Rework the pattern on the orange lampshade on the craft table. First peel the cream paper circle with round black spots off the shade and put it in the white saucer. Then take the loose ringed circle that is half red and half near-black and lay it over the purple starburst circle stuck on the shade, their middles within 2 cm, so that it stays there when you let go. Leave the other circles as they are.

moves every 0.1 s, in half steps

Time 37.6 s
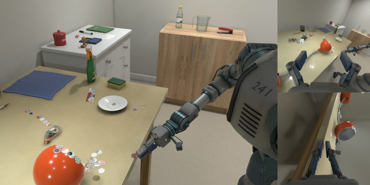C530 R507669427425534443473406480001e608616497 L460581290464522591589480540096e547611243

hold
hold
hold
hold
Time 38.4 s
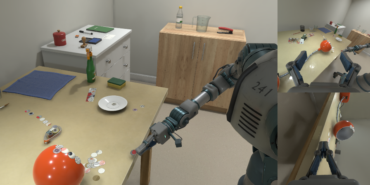C530 R505663426425536445469407481000e609616497 L460581290464522591589480540096e547611243

R439438485498516478500e474556460
R428434482498520472500
R422430481497522470500
R422430481497522470500
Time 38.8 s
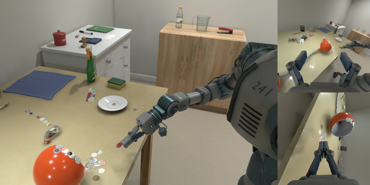C530 R490650422426549454450414488000e599629488 L460581290464522591589480540096e547611243

R422432481497520470500
R422432481499520468500
R424432480499522468500
R424430478497522470500
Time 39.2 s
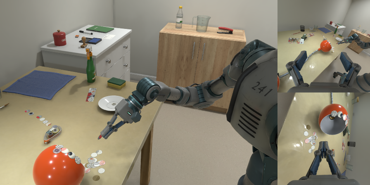C530 R474637418432563462433426497000e570632477 L460581290464522591589480540096e547611243

R424430480497520470500
R426432478497520470500
R431442466498520472500
R436456451500518476500
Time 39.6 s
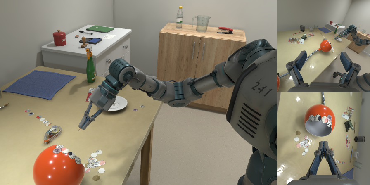C530 R458623413443576471419443511000e543622465 L460581290464522591589480540096e547611243

R447472442500514482500e421458424
R458484437499510488500e442470427
R467494439499508492500
R471498446499506492500
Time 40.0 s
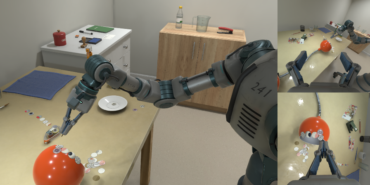C530 R445618398451584476413455519000e528614450 L460581290464522591589480540096e547611243

R478502456497504494500
R483506463498502498500
R490510473500502500500
R494508480
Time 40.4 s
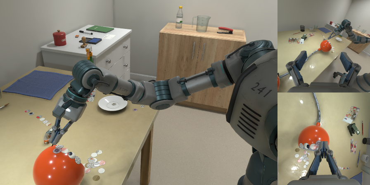C530 R441620390454586477412458522000e524611443 L460581290464522591589480540096e547611243

R499506490
hold
hold
hold
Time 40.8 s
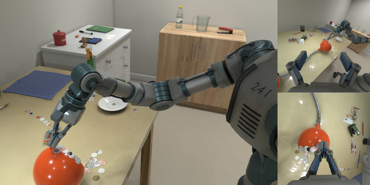C530 R440621388454585477412458522000e524611442 L460581290464522591589480540096e547611243

hold
hold
hold
R502496504
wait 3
R502502504
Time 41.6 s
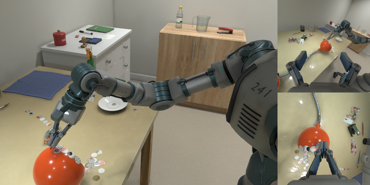C530 R440621389454585477412458522000e524611442 L460581290464522591589480540096e547611243

R503506506
R503508506
R500506504498500502500
R502502504
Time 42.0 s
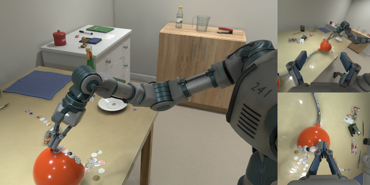C530 R440623389453585476412457522000e525612443 L460581290464522591589480540096e547611243

hold
hold
R502498502
R502498502500500500510
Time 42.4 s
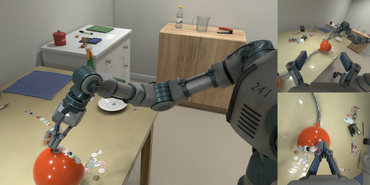C530 R440623389453585476412457522000e525613443 L460581290464522591589480540096e547611243

R506500499500500498507
R510504499499500494500
R510504499497500484500e492492481
R508502501494500474500
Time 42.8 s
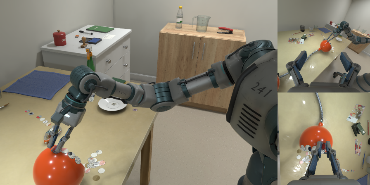C530 R441624389460588475409465523013e525612442 L460581290464522591589480540096e548611243

R506502499491500469500
R506502499491500469500
R506500499493498470500
R504500502494498472500
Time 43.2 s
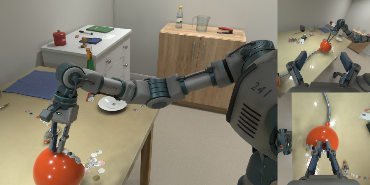C530 R442625389481593469403488523013e521606437 L460581290464522591589480540096e548611243

R504502502494500478500
R504502502497500486500
R504498502499500492500
hold
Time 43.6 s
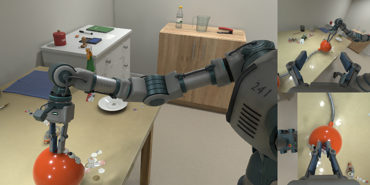C530 R442626389491594467403499524013e518601435 L460581290464522591589480540096e548611243

hold
hold
R502498502
hold
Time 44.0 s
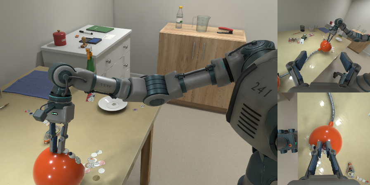C530 R442626389490594467403498524013e518601435 L460581290464522591589480540096e548611243

hold
hold
hold
R502498502500500500508
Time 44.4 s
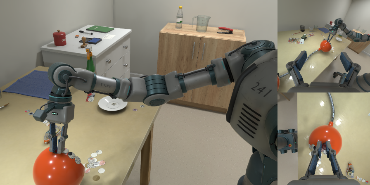C530 R442626389490594467403498524013e518601435 L460581290464522591589480540096e548611243

hold
hold
R504498502
hold
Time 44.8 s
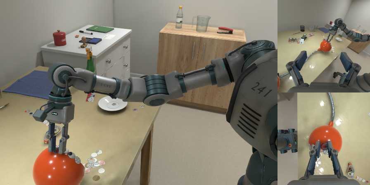C530 R442626389491594467403498524021e518601434 L460581290464522591589480540096e548611243

hold
hold
hold
R502496500500506498490
R502494500502512496490
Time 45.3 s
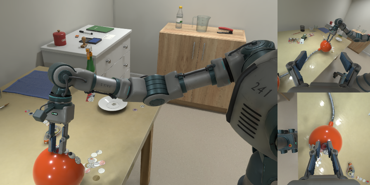C530 R442626389491594467403499524021e518601434 L460581290464522591589480540096e548611243

R504496500505516492491
R504498498505518488489
R502496498505520486500
R500496498503520484500e486464479
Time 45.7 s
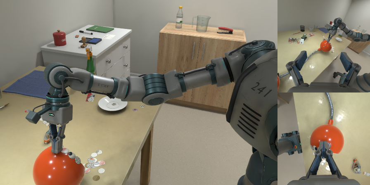C530 R442626388494596471407505536000e517598431 L460581290464522591589480540096e548611243

R500496500500520482500
R500498502500520480500
R500498502498514480500
R498496502494510482500
